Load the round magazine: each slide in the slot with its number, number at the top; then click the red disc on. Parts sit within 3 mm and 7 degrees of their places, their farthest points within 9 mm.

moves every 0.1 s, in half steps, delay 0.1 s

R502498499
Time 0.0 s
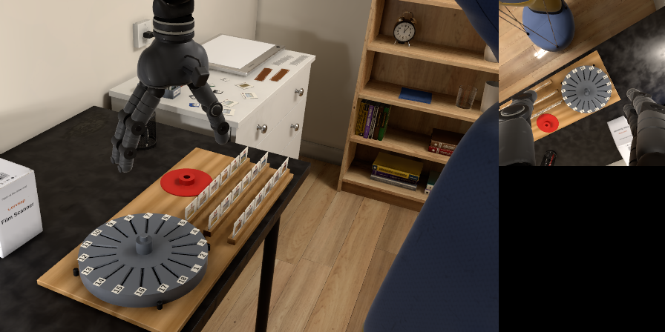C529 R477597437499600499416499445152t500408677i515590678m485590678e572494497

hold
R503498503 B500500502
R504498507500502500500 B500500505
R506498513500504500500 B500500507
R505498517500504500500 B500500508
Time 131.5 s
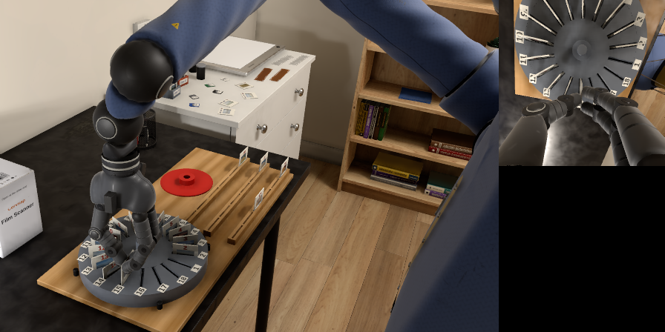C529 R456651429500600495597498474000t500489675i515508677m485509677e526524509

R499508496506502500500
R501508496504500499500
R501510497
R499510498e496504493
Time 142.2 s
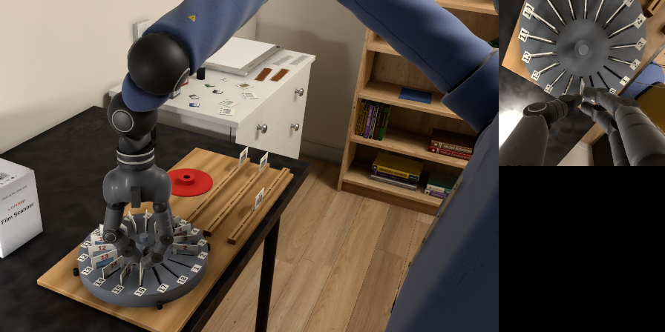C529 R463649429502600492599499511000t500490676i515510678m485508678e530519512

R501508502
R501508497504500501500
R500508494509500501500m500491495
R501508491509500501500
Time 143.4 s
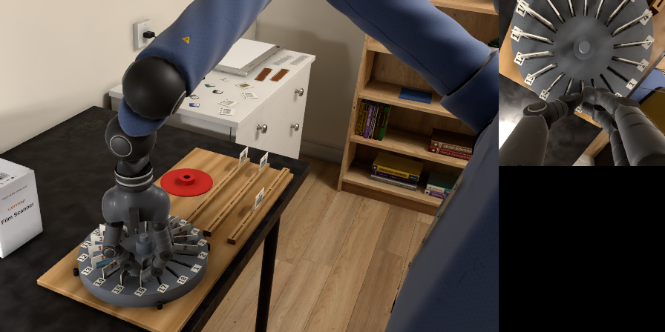C529 R463656428502600500600498510000t500490676i515509677m485509678e526521504

hold
R501498497t500509496i500494498m500491496
Rt500504498i500497499m500496498
Rt500499500i500501500m500501500
Rt500498500i500502500m500502500
Rt500497500i500503500m500503500
Rt500496500i500504500m500504500
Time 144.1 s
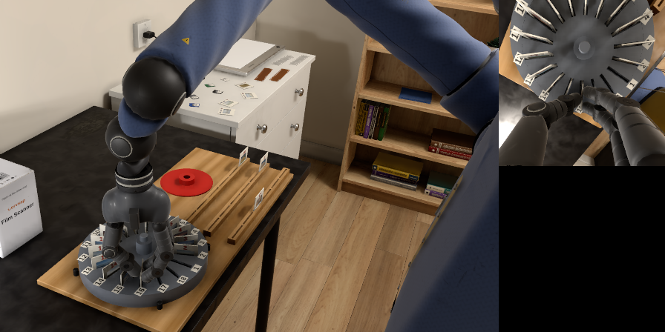C529 R463656428502600500600498510000t500488676i515511678m485511678e526521504

hold
Rt500497500i500503500m500503500
Rm500502500
R501492497
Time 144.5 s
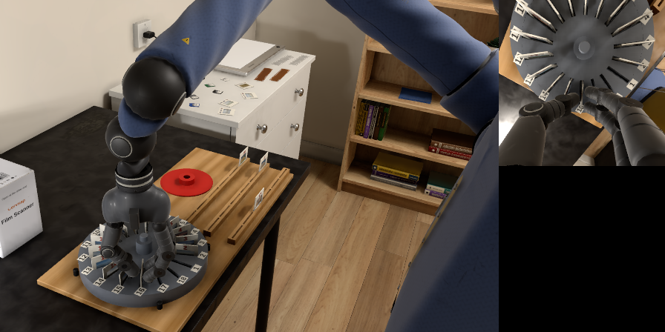C529 R463656428502600500600498509008t500484676i515514678m485514678e526521504

R502482499t500499500i500501500
R506468506
R513456515501502502500e526472515
R527458531501508502500e536470533
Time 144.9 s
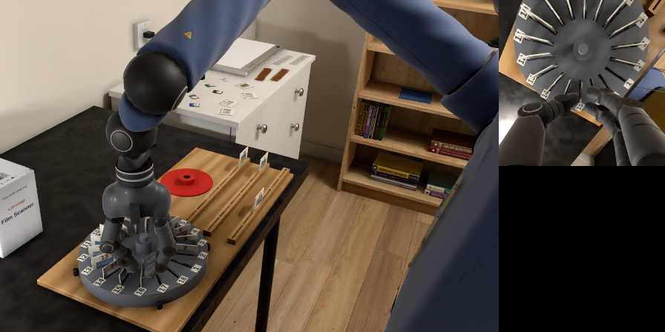C529 R463652429502600500600498509010t500483676i515516678m485515678e527519505

R543468549500512500500e542480554
R556484570500514500500e549490575
R566492584500518500500e557496587
R572496588500520500500e562498591
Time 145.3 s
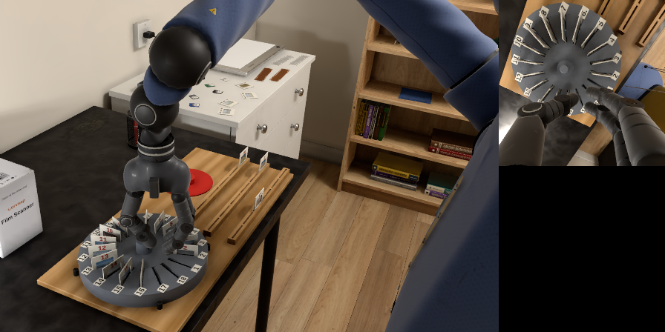C529 R472646439500600500600500502010t500483676i515516678m485515678e537514516

R572498588500520500500e568500588
R572498588502518499500e570500583
R572500588502518499500e574502581
R569498587502520499500e577504578
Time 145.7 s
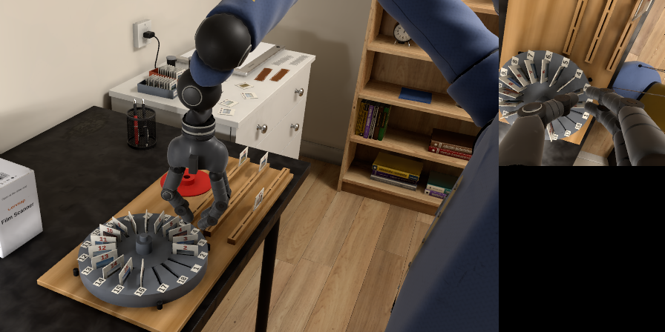C529 R485646457499600499599501489010t500483676i515516678m485515678e552513535

R572498588501520497500e583506577
R573498590502518499500e588506573
R570498589502518499500e591506570
R565500580502518499500e584510561
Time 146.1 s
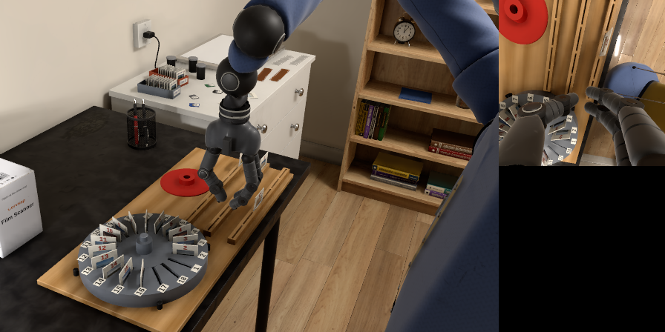C529 R502646479499600500596501473010t500483676i515516678m485515678e571513552

R557506568502516499500e573516552
R543514551502512499500e553520542
R530526537502508499500e531522530
R519532521501506497500e509524520
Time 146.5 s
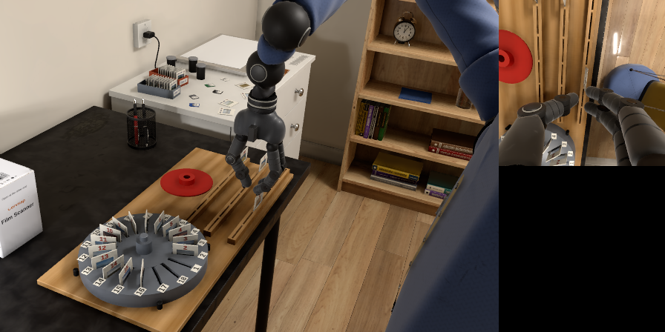C529 R515648495498600500592502462010t500483676i515516678m485515678e587516564

R509534510e497524516
R503528503e493520511
R502520499e492516507
R501508497
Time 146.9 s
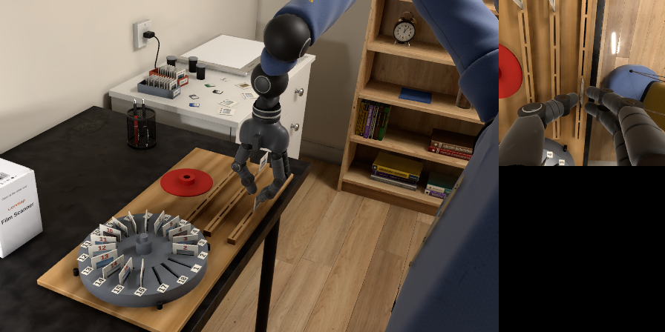C529 R517655499499600500591501459010t500483676i515516678m485515678e587521567

hold
hold
R499498498
hold
hold
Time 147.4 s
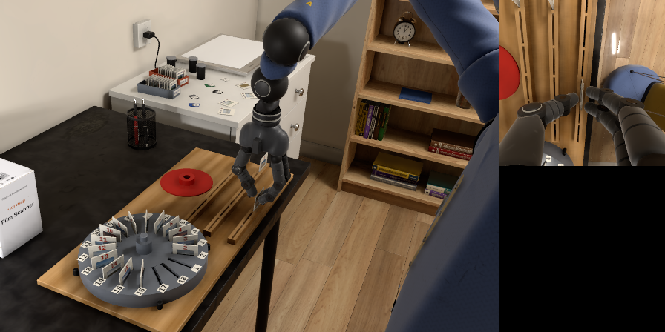C529 R517657499499600501591501459010t500483676i515516678m485515678e586521567

Rt500501500i500499500m500499500
Rt500504500i500496500m500496500
hold
Rt500504500i500496500m500496500
Rt500504500i500495500m500495500
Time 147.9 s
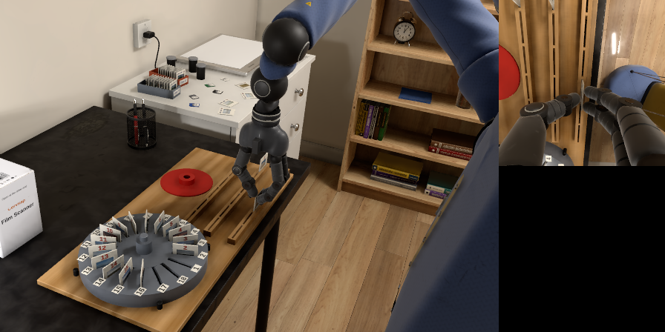C529 R517657499499600501591501459004t500486676i515513678m485512678e586522567

Rt500504500
Rt500504500i500495500m500496500
Rt500503499i500498499m500498499
Rt500507496i500495497m500495497
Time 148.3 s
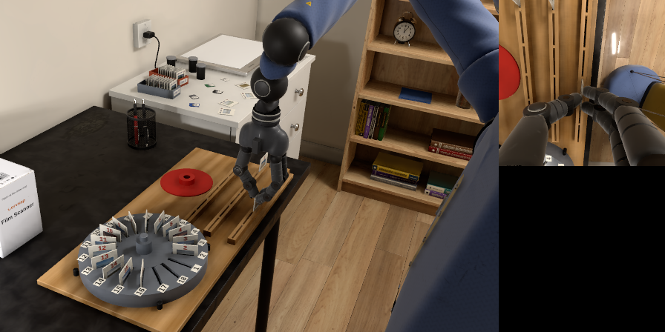C529 R517656499499600501591501459000t500488677i515510678m485510678e586521567

Rt500511494i500492496m500492496
hold
R501488497i500492497m500491497
R501476497
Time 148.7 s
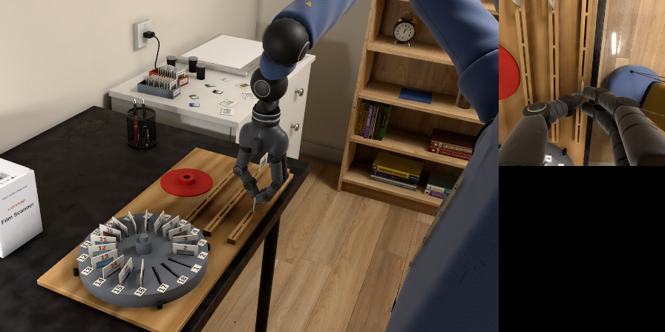C529 R517656499499600501591501459000t500490676i515509678m485509678e586522567

R501454497
R499436496e534468494
R494434489500498500500e525466488
R487446479500494500500e507472483
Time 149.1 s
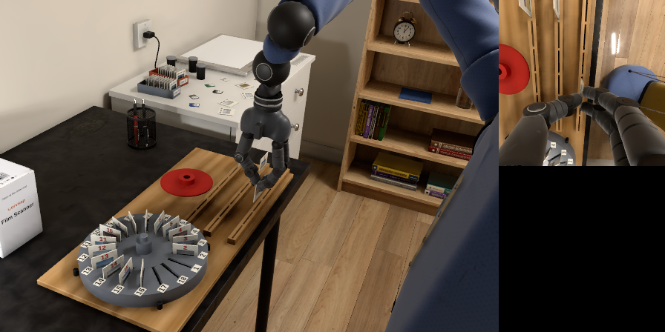C529 R517646498499600501591501460000t500489676i515509678m485509678e591517566

R473466460498486501500e478480476
R458482440498478501500
R446492421497470499500
R434496405497464499500e412496446
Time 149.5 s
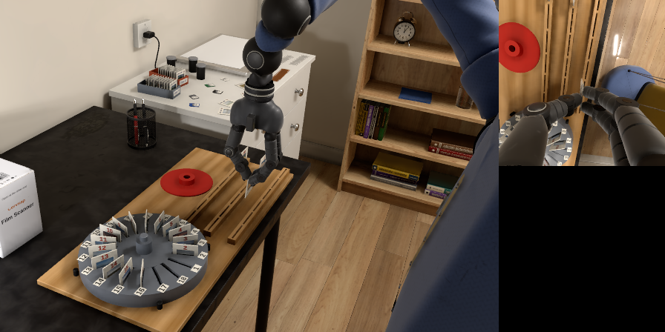C529 R510640489499600499596501471000t500489676i515509678m485509678e586511560

R430498398496462499500e409494437
R431498396496462499500e410498434
R430498398496462501500e414502433
R430498398496462501500e417504430
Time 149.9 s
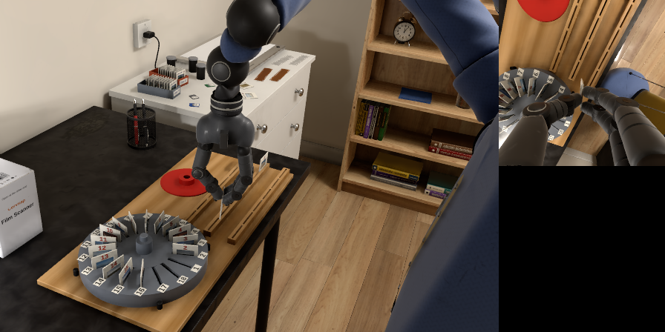C529 R495640467501600497600499499000t500489676i515509678m485509678e566509545

R430496396496464499500e420504425
R430498396496464499500e422506420
R434504405496466499500e432510423
R443508419496470499500e441512433
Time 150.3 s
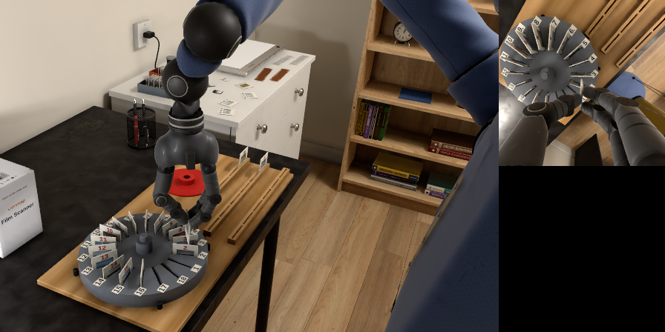C529 R480640445503600495596498527000t500489676i515509678m485509678e548509527

R456516434496476501500e452516446
R468522451498482501500
R480526469498488501500
R488522481498494501500
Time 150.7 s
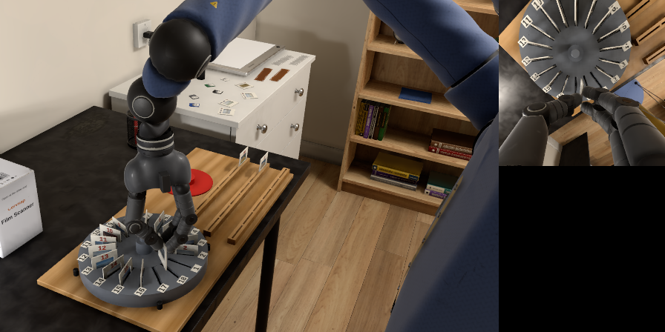C529 R471644432505600494590498543000t500489676i515509678m485509678e537512513

R495518491
R499510496
R501504497501498502500
hold
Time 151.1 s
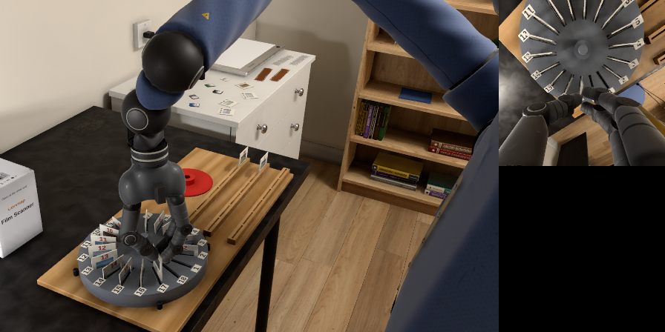C529 R470648431505600494590498544000t500489676i515509678m485509678e534515512

R499500498500500500500
hold
hold
R502498499
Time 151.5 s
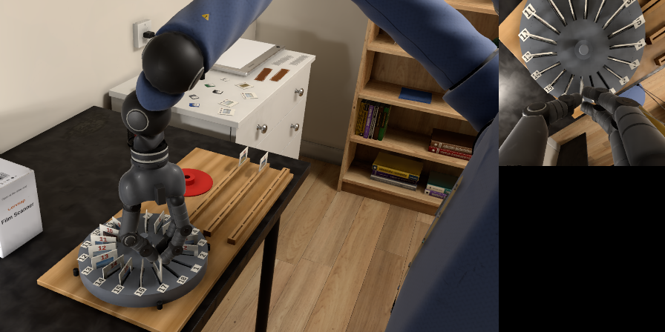C529 R470648431505600494589498545000t500489676i515509678m485509678e533515512

hold
hold
hold
R499500498500502500500
R499502498500504500500
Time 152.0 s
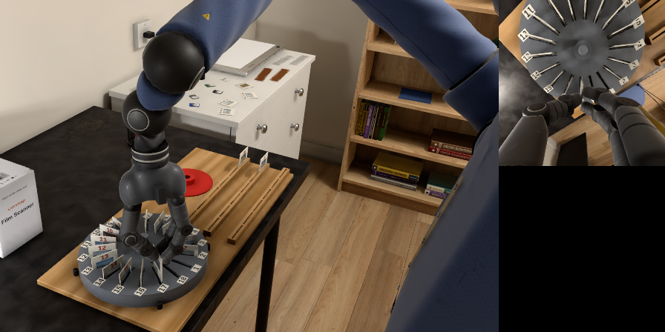C529 R470648431505600493590499544000t500489676i515509678m485509678e534515512

R498506501
R499508503
R500508500503500501500
R503508495506500505500
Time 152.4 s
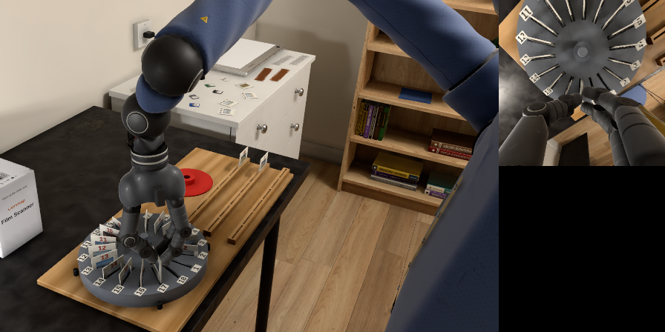C529 R470650432505600493590499543000t500489676i515509678m485509678e533516512

R504510492508500506500
R504510492509500503500
R502510493507500502500
R501508496505500503500
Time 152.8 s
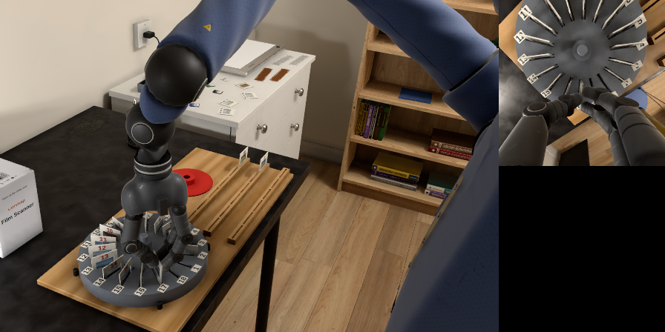C529 R470652431502600499590499543000t500489676i515509678m485509678e532515509

R503510497
R503510495503500501500
R501510496
R499506498
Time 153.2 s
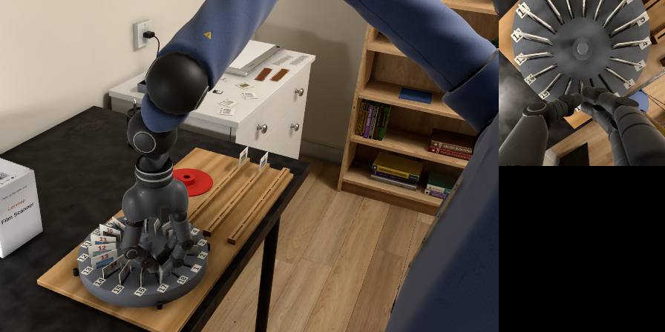C529 R470654430501600501590499543000t500489676i515509678m485509678e530516506

R499502498
R501500497
hold
hold
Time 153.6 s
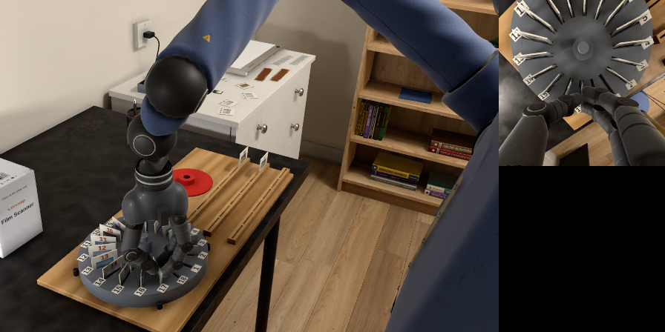C529 R470655430501600501590499543000t500489676i515509678m485509678e530516506

Rt500506497i500496498m500494497
Rt500501500i500499500m500499500
Rt500499500i500501500m500501500
Rt500498500i500503500m500503500
Rt500497500i500504500m500504500
Rt500496500i500504500m500504500
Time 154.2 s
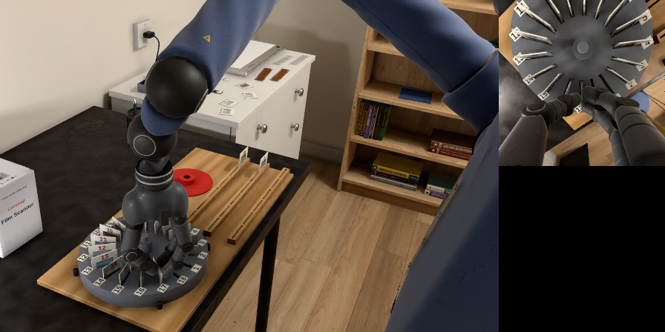C529 R470655430501600501590499543000t500488676i515510678m485510678e530517506

hold
Ri500503500m500503500
Rt500499500
Rt500499500
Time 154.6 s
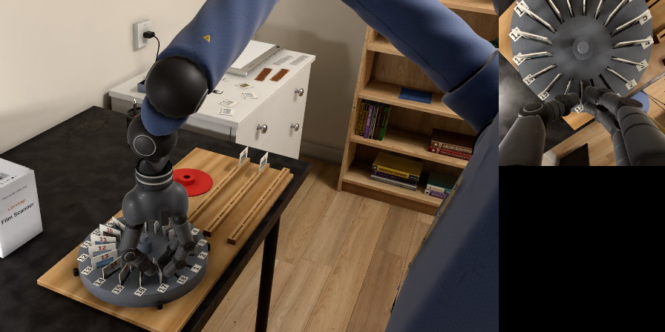C529 R470655430501600501590499543008t500484676i515514678m485514678e530517506

R501494497
R501486497
R501474504500502500500
R505462515500504500500e522476510
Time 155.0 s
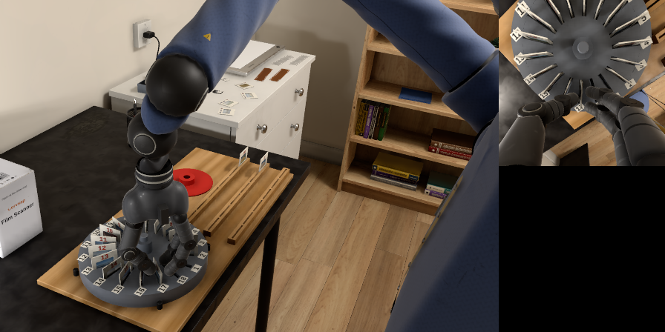C529 R470654430501600501590499543010t500483676i515516678m485516678e530516506

R513458534500508500500
R521466559500512500500
R528480583500518500500
R535490604500522500500
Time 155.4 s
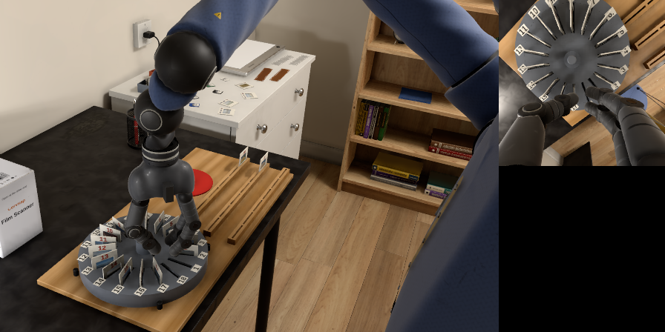C529 R473647438501600501593499538010t500483676i515516678m485516678e537511513

R538496614500524500500e561500588
R539498616502524499500e566500584
R539496616502524499500e570504583
R539498616502524499500e572508582
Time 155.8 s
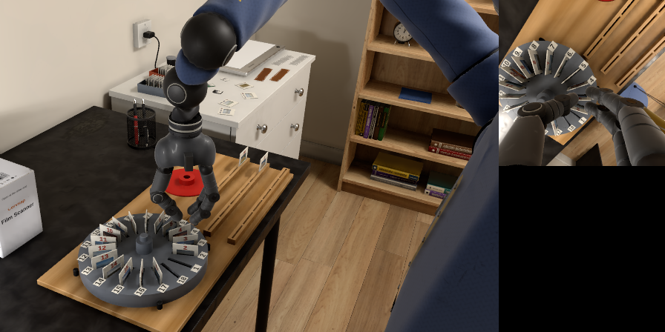C529 R480646462500600500598500521010t500483676i515516678m485516678e551511532

R539498618502526499500e575508579
R539498618502526499500e578510574
R539498618500524500500e581512569
R539498616502524499500e581512565
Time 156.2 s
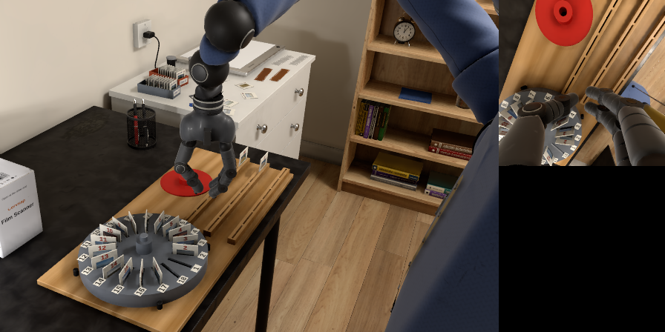C529 R489646489500600500600500502010t500483676i515516678m485516678e568512549

R539498616503526501500e579514559
R537496616503526501500e578516555
R539496618502524499500e579518551
R539498616502524499500e575520545
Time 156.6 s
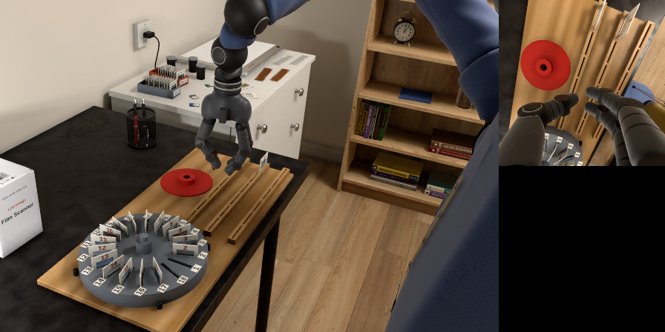C529 R497646515499600500599501483010t500483676i515516678m485516678e587515563

R536500613502524499500e572534549
R531502599502522499500e563552553
R527510579502518499500e547548544
R518520557503512501500
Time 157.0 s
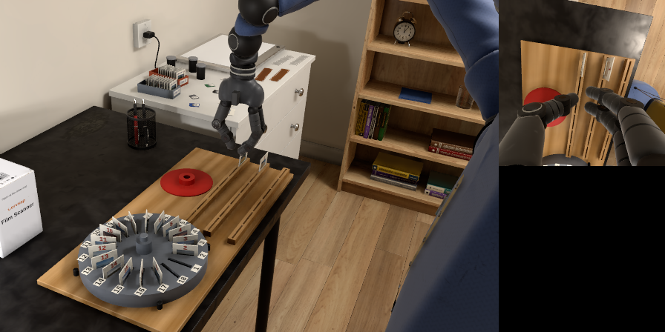C529 R505647539499600499594501466010t500483676i515516678m485516678e603522574

R511528534504508501500
R508532518
R502530508502502499500
R501524502
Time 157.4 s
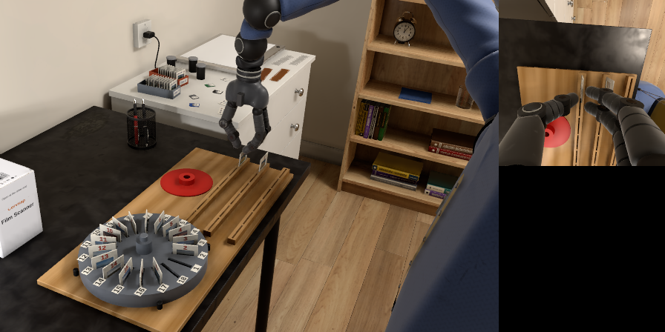C529 R508653549499600501592501460010t500483676i515516678m485516678e607528578

R499514498
R501504497
hold
hold
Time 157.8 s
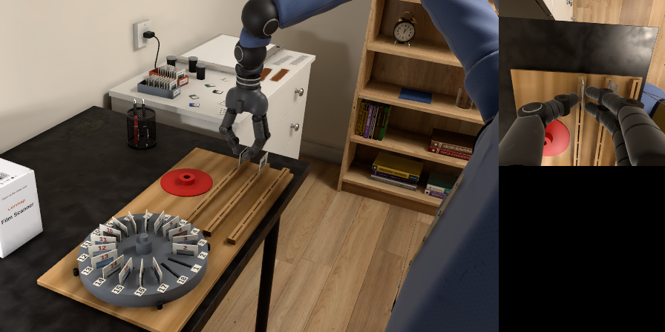C529 R508657550499600501591501459010t500483676i515516678m485516678e606530579

hold
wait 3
R499498496
hold
hold
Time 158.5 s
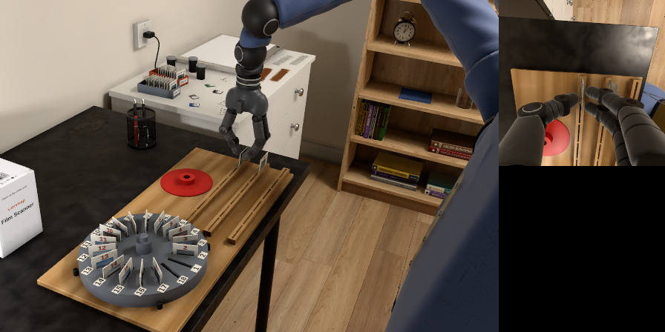C529 R508657549499600501591501459010t500483676i515516678m485516678e606530579

R501496497
hold
Rt500502500i500498500m500497500
Rt500505500i500496500m500494500
Ri500496500
Rt500505500i500495500m500494499
Rt500505500i500495500m500495499
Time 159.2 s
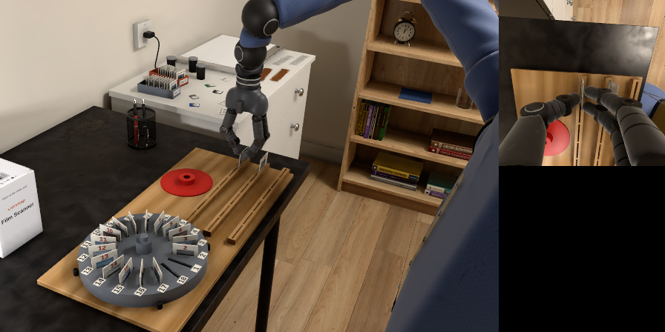C529 R508657549499600501591501459003t500486676i515513678m485511678e606530579

R499486496t500502500i500495500m500499500
R499472496t500502499i500499499m500498499
R501452497t500506497i500496498m500495498e512478490
R501434497t500510495i500494497m500491496e517468486
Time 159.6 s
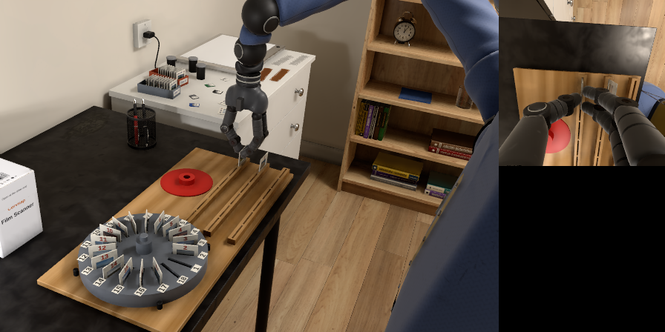C529 R508654549499600501591501459000t500488677i515510678m485510679e607529579

R498432488500498500500t500511495i500492497m500491496e510470486
R494448475500494500500t500511495i500492496m500491496e500478487
R487468454499486498500e481482485
R480480431497478499500e465484482
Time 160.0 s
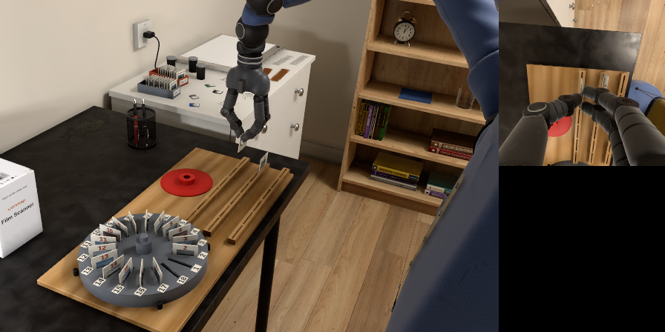C529 R508642547498600501592502461000t500489676i515510678m485509678e609522576

R475490407497472499500e451486478
R472496391498468501500e441488473
R468498384498464501500e433488469
R469498382496464499500e430488465
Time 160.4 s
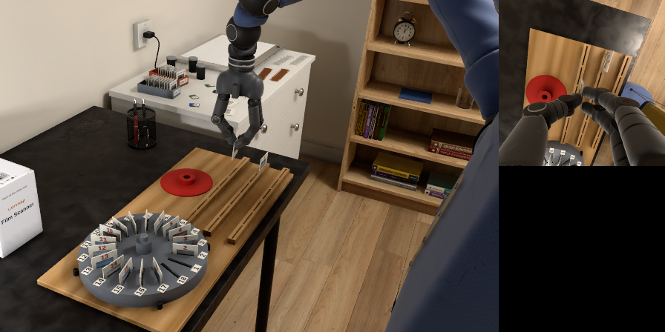C529 R502640529499600499598501480000t500489676i515509677m485509678e599518570

R470498384496466499500e430490463
R468498384496464499500e427492460
R467498382496464499500e425494455
R467498382496464499500e426494450
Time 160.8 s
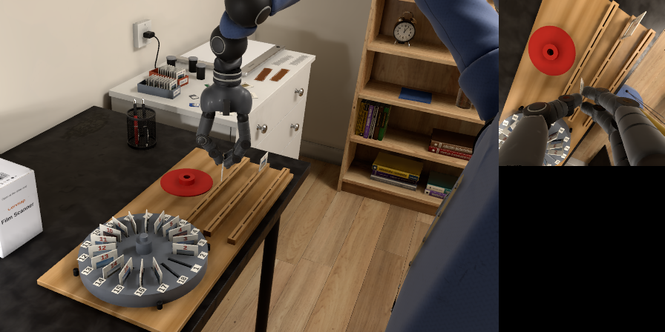C529 R495640503500600498600500507000t500489676i515509677m485509678e582514560

R468498384496464499500e426494446
R468496384497466499500e425494442
R467496382497466499500e426496437
R467498382497464499500e426496433
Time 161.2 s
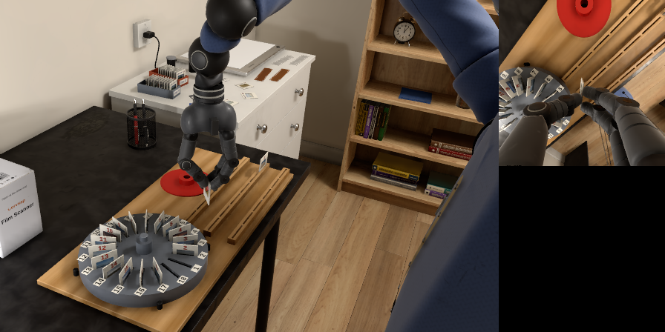C529 R488639478502600496594499533000t500489676i515509677m485509678e565512547

R467500382496464499500e429498428
R468500386497466499500
R473502395497468499500
R475508409497472499500
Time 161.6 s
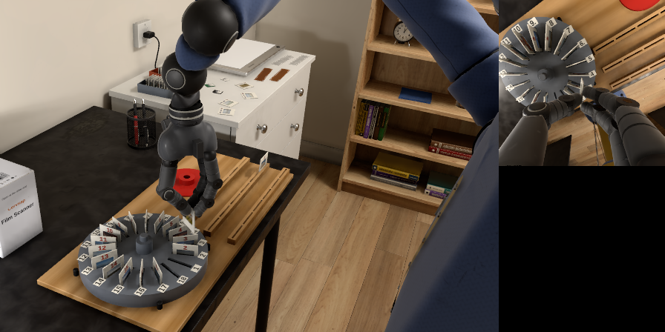C529 R481640453505600496582498557000t500489676i515509677m485509678e549510529

R480516431497478499500
R486524448498486501500
R491526465498490501500e472516479
R496524480e481514487
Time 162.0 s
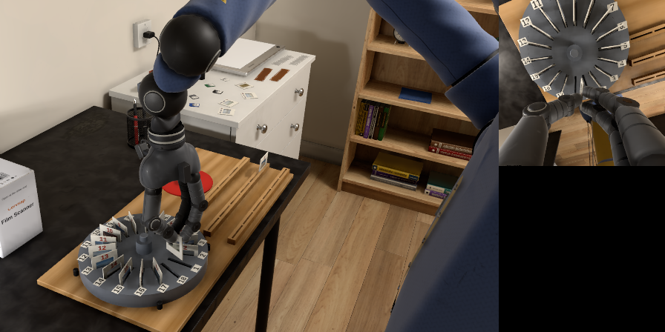C529 R477643437507600496571498570000t500489676i515509677m485509678e539512517

R499516490
R501510496
R501504497
R501502497500498500500
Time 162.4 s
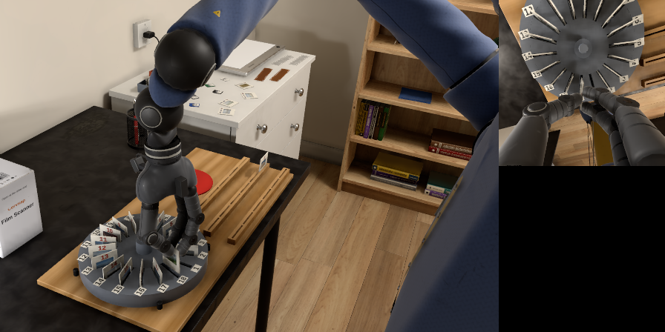C529 R476647435507600495570498572000t500489676i515509677m485509678e536514515

hold
hold
hold
R499498498
R498502501
